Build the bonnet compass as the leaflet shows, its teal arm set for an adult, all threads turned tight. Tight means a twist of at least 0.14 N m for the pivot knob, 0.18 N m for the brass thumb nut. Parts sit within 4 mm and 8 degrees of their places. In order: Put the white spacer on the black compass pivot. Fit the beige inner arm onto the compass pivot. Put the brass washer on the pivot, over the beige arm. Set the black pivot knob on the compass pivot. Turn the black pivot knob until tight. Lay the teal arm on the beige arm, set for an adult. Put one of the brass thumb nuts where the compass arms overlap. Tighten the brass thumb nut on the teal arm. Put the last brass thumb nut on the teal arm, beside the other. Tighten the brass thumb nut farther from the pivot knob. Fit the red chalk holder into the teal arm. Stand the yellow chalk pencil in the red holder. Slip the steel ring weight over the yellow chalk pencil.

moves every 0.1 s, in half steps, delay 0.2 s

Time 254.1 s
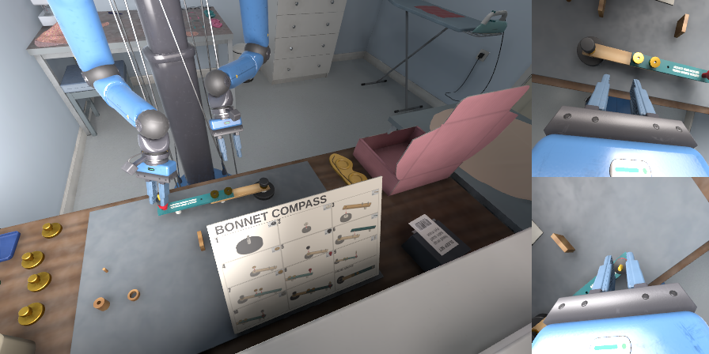C548 R428647354493591459402500518023e376591435 L479637394518587454407500463038e496591496

hold
R500498500
R498496501
R498496501496500498500
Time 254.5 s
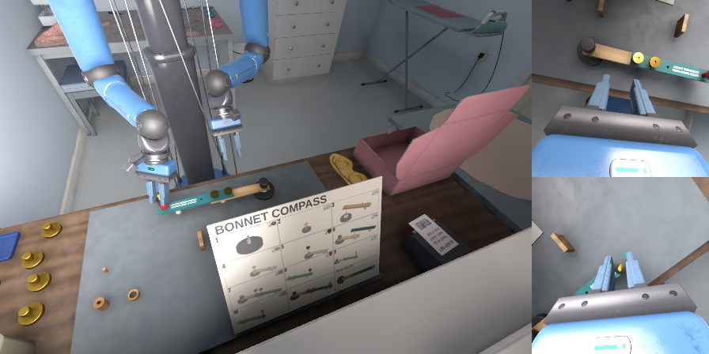C548 R428647354493591459402500518023e376591435 L479637394518587454407500463038e496591496

R498496504493500498500
R498498507492500497500
R498498507492500497500
R497500505495500497500
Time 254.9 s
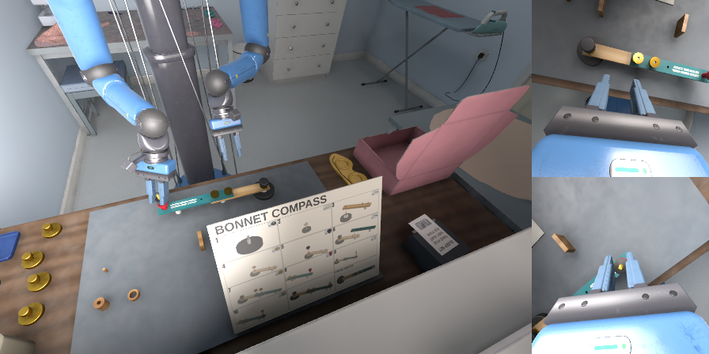C548 R427646354493590457402501518023e374590436 L479637394518587454407500463038e496591496

R498500504496500498500
R498502504
hold
R500502500504500502500
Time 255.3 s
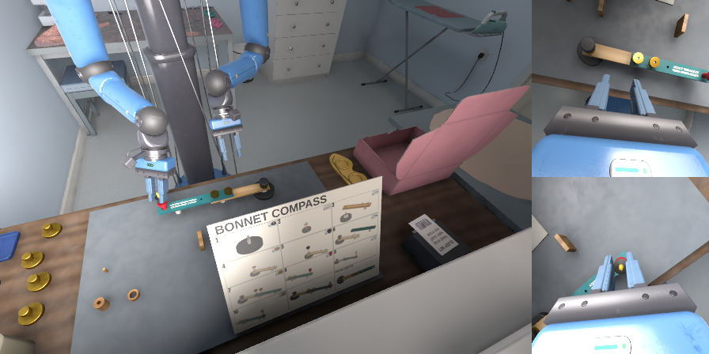C548 R427646356495588452402504518023e371589437 L479637394518587454407500463038e496591496

R502500496508500503500
R503500495510500502500
R502502496508500503500
R502502496505500503500
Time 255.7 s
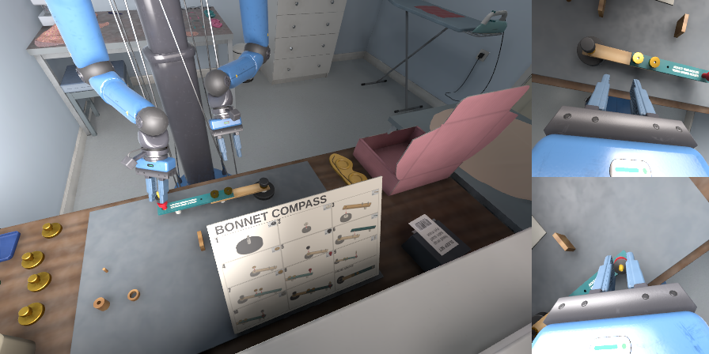C548 R427647355494589456402502518023e373590436 L479637394518587454407500463038e496591496

hold
hold
hold
R500498497503500497500
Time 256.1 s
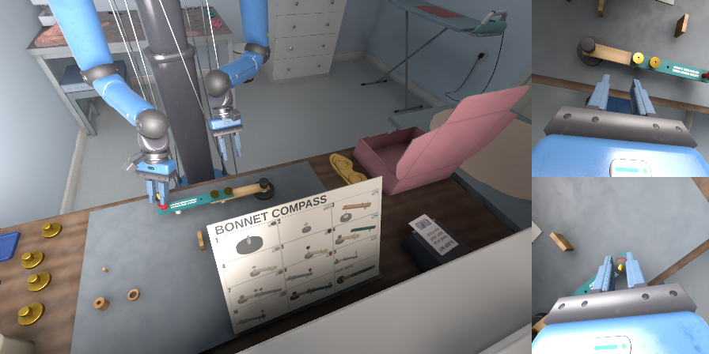C548 R427647355493591459402500518023e375590435 L479637394518587454407500463038e496591496

R502496496503500495500
R499498496504500489500
R496500498505500485500
R495500497506500482500
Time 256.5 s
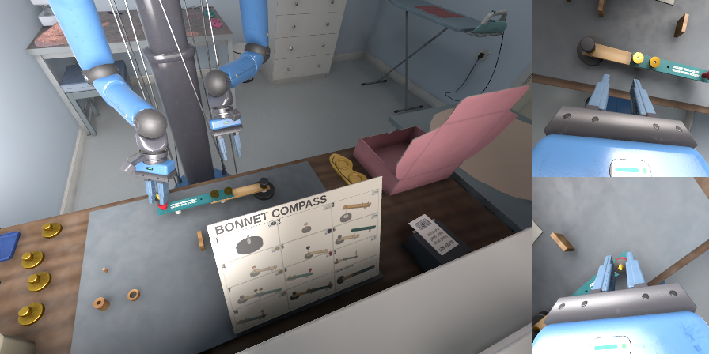C548 R427647354494592460402502518023e376590436 L479637394518587454407500463038e496591496

R493502498506500482500
R493502498504500489500
R495500497
R496500498
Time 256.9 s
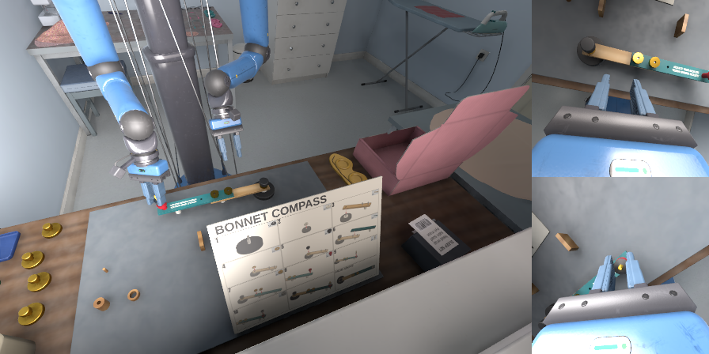C548 R426647354506593464403514518023e378589441 L479637394518587454407500463038e496591496

R496502498
hold
R500500500498500501500
R503500503497500508500
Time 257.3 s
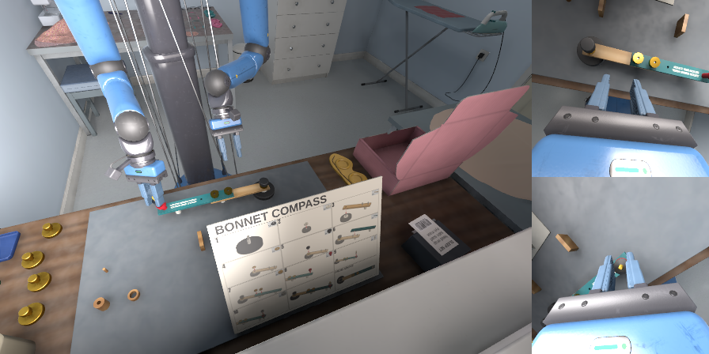C548 R425647353508593465403515518023e379589442 L479637394518587454407500463038e496591496

R505500503496500514500
R507498502495500515500
R506500500495500515500
R504500502496500511500
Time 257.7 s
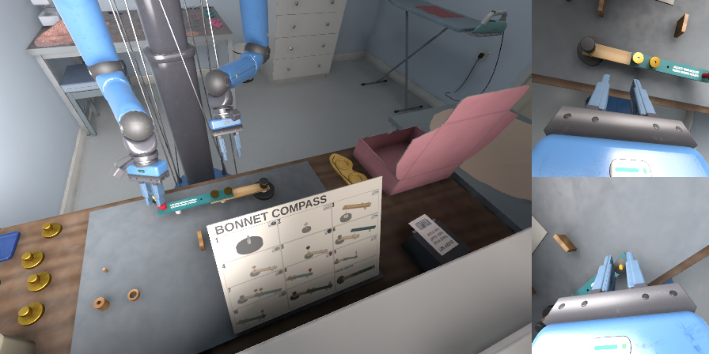C548 R426647354501593462402508518023e377590439 L479637394518587454407500463038e496591496

R505502503497500508500
hold
hold
hold
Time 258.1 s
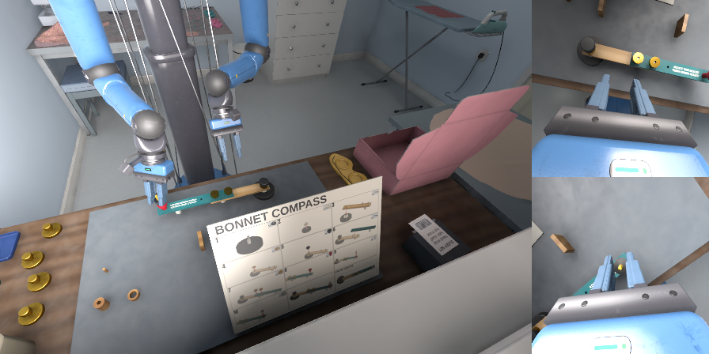C548 R427647354494591459402502518023e376590436 L479637394518587454407500463038e496591496

R500498500
R499494498502500499500
R497494497502500496500
R496496498502500496500
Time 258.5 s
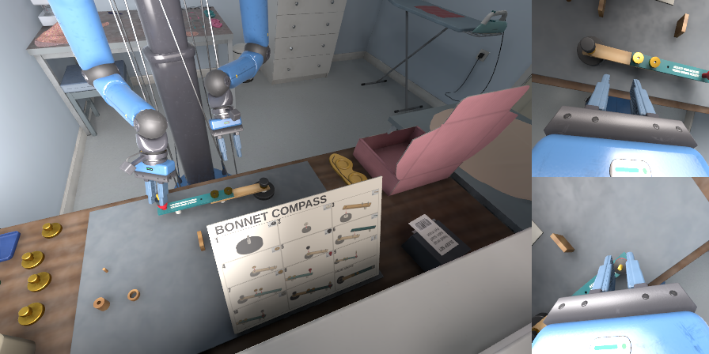C548 R427647354494591459402501518023e375590436 L479637394518587454407500463038e496591496

R494498500
R494500500
R494500500
hold
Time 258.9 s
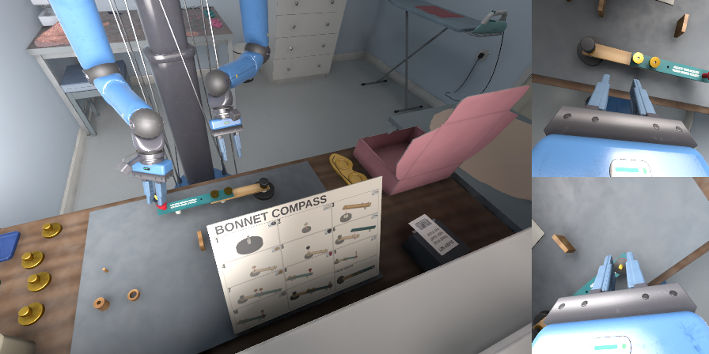C548 R426646354496592460402503518023e376590437 L479637394518587454407500463038e496591496

R497500500
R497500500
hold
hold
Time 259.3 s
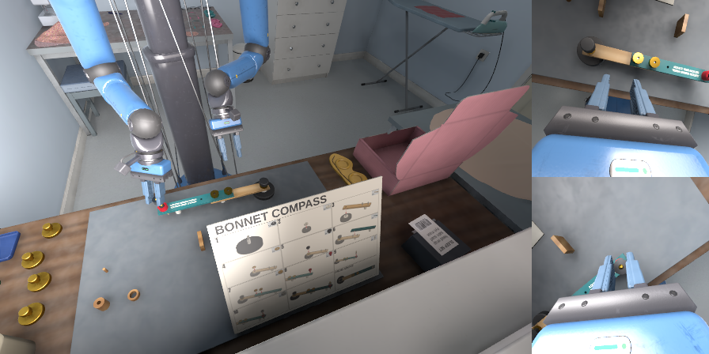C548 R425646353496592460402503518023e376590438 L479637394518587454407500463038e496591496

R500500500
R504502502500500503500
R508502503498500504500
R510502502
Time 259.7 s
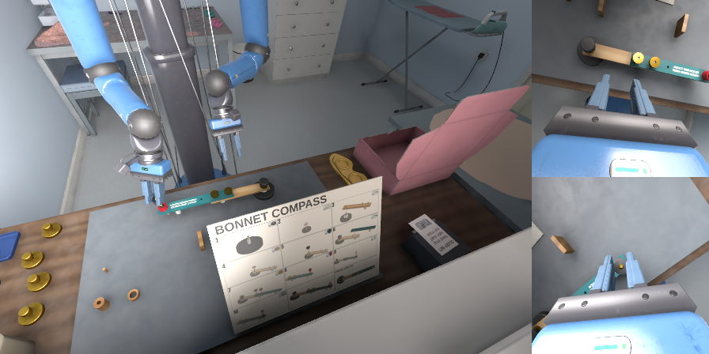C548 R425646353495592460402503518023e376590438 L479637394518587454407500463038e496591496

R508504501500500503500
R507506502
R504506502
R501508502
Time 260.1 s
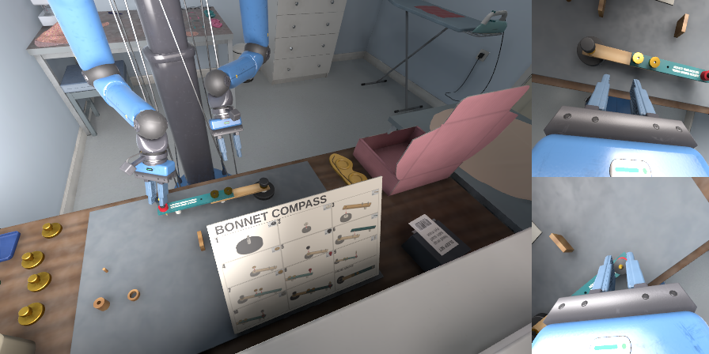C548 R427647354493591459402500518023e376590436 L479637394518587454407500463038e496591496

R500508500
R500508500
R500508500
R500508500
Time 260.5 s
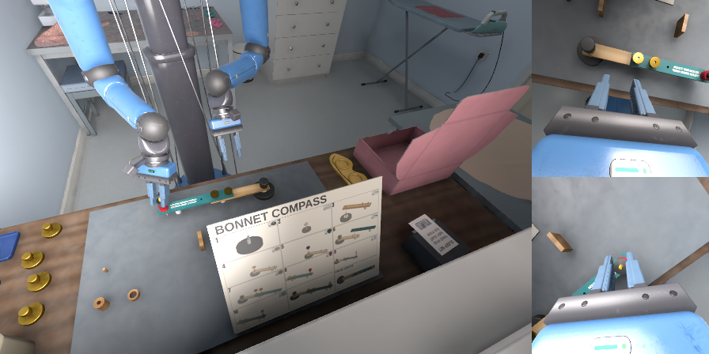C548 R427649354493591459402500518023e376590435 L479637394518587454407500463038e496591496

R500508500
R500508500
R500506500
hold
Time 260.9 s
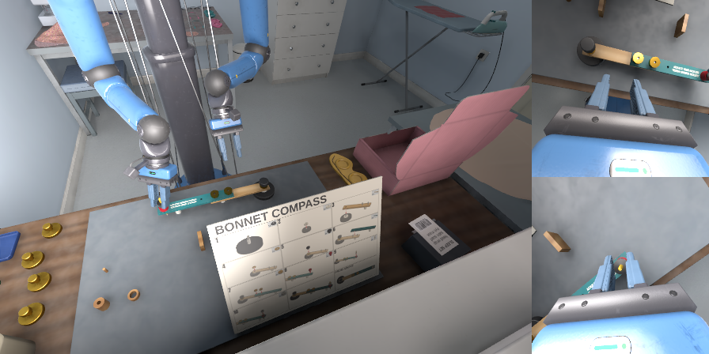C548 R427651354493591459402500518023e376591435 L479637394518587454407500463038e496591496

hold
R500500500
hold
hold
hold
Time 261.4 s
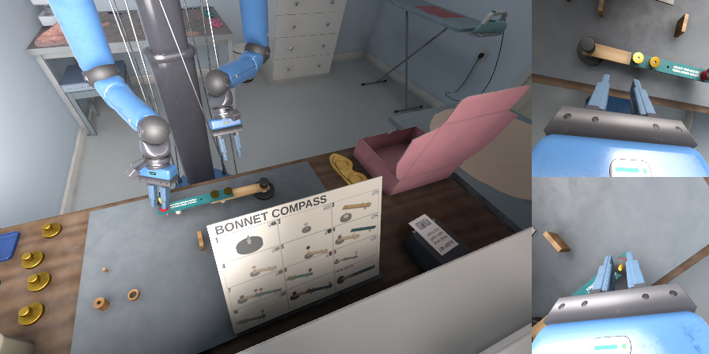C548 R427651354493591459402500518023e376591435 L479637394518587454407500463038e496591496

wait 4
R500500500500500500519
R500502500
hold
hold
R500502500
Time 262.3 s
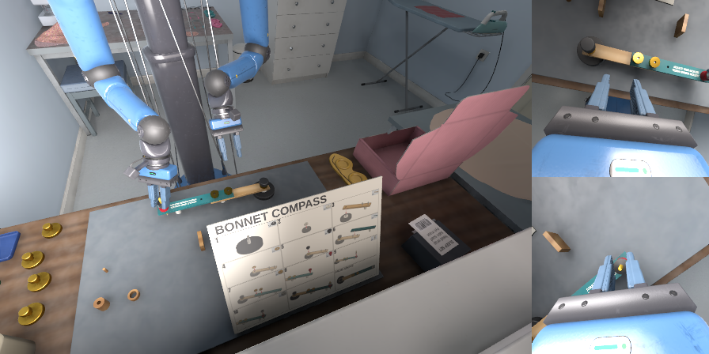C548 R427651354493591459402500518023e376591435 L479637394518587454407500463038e496591496

hold
hold
hold
R500496500
R500482500
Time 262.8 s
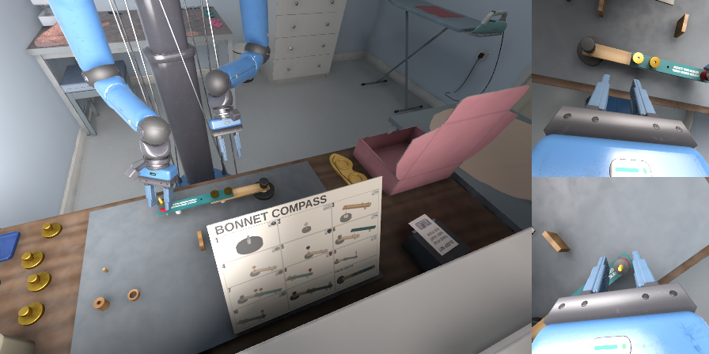C548 R427652354493591459402500518042e376591435 L479637394518587454407500463038e496591496

R500468500
R500454500
R500446497
R495454485
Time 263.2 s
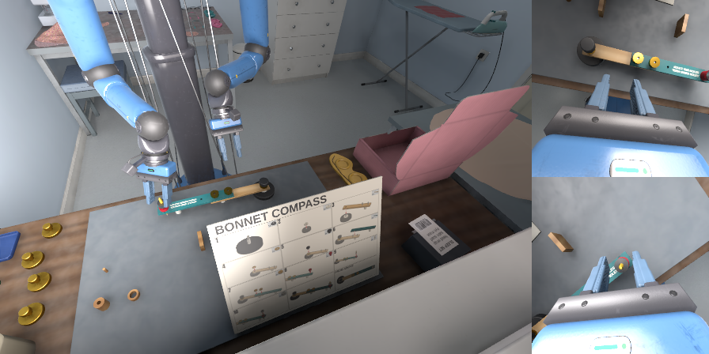C548 R427647354493591459402500518042e376590435 L479637394518587454407500463038e496591496

R490470467498500501518
R481484438
R475494419
R475500419
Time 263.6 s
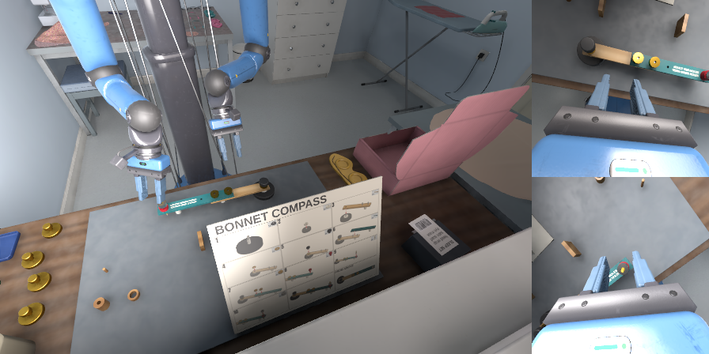C548 R426638349493591459402500518042e378591435 L479637394518587454407500463038e496591496

R478502432
R485502455
R491500474
hold
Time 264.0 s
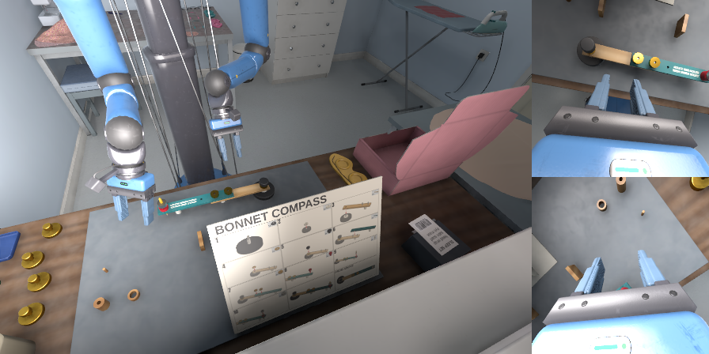C548 R421638332493591459402500518060e389594428 L479637394518587454407500463038e496591496

R499498498
hold
hold
hold
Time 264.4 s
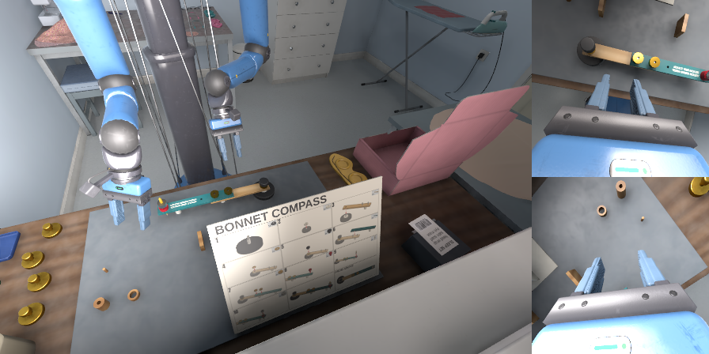C548 R420638330493591459402500518060e390594426 L479637394518587454407500463038e496591496

hold
R500500500
hold
hold
